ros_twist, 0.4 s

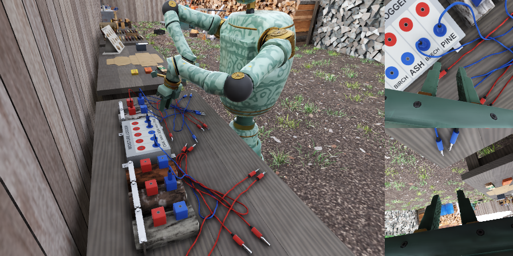R 249 -265 166, -29 -70 -65, 92 -39 1, 28. L 488 82 143, 22 -26 -94, -81 -59 -3, 28. Base. Camera 675 979 578, -29 -81 -51, -94 33 0

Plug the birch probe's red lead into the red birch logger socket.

right_twist: {linear: {x: 0.000, y: 0.000, z: 0.000}, angular: {x: 0.00, y: 0.00, z: 0.00}}
right_gripper: {position: 0.028}
left_twist: {linear: {x: -0.024, y: 0.010, z: -0.044}, angular: {x: 0.79, y: 0.36, z: -0.70}}
left_gripper: {position: 0.028}
cmd_vel: {linear: {x: 0.000, y: 0.000}, angular: {z: 0.000}}
